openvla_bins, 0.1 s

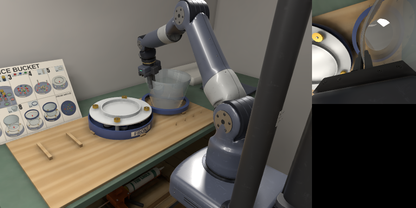R -20 -93 1214, 10 83 54, 71 -45 55, 6. Base. Camera 583, 4 -90 -42

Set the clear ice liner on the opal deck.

128 128 128 128 128 128 0 128 128 128
